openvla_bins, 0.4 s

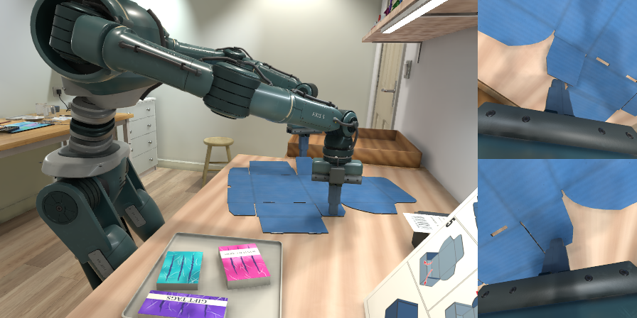R 229 121 783, -1 97 22, 97 6 -23, 0. L 221 -17 1115, -1 97 23, -96 6 -27, 0. Base. Camera 345, 2 -96 -28

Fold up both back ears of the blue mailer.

128 128 128 128 128 128 0 129 129 84 88 127 127 0 128 128 128
